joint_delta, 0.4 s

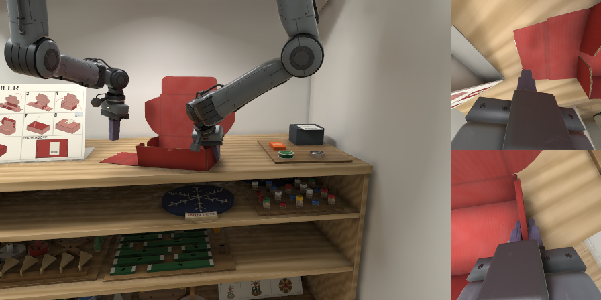R joints 7 22 -72 85 44 -61 47, 372 -136 31, 51 -21 -84, -26 -96 8, 15. L joints 8 10 -12 80 -38 -84 11, 457 226 83, 4 12 -99, -62 -78 -12, 0. Torso joints 757. Base. Camera -718 -128 324, 97 -4 -24, -4 -100 0

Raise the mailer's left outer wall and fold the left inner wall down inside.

R506493486475514501496495 L516524472430611558578501 B500500500
